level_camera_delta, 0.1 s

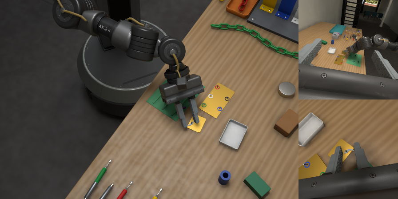R 102 960 501, 26 71 -66, -93 -1 -38, 26. L 298 682 860, -43 7 -90, -90 7 43, 110. Camera 1869, -1 86 51, 100 1 0

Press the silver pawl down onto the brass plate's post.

R502497500500500500510 L500500500
